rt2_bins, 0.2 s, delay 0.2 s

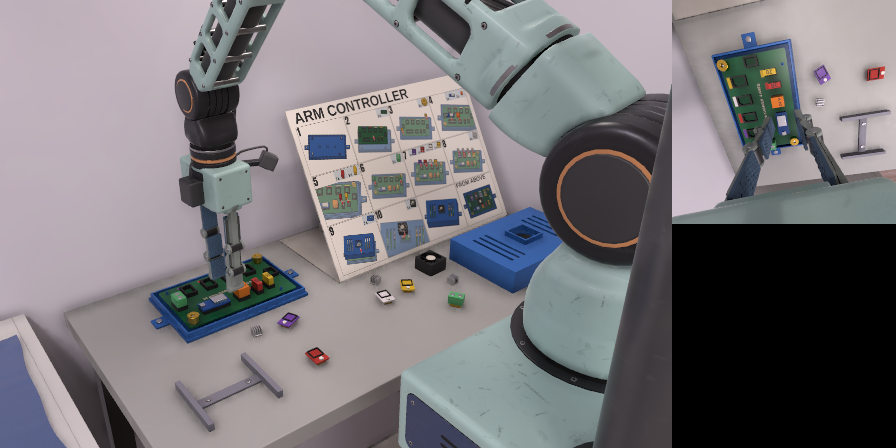R 602 70 77, 1 0 -100, -100 -9 -1, 37. Base. Camera -210 449 598, 72 -52 -45, -59 -81 -1

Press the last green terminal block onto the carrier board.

0 104 92 128 126 127 142 187 128 128 128
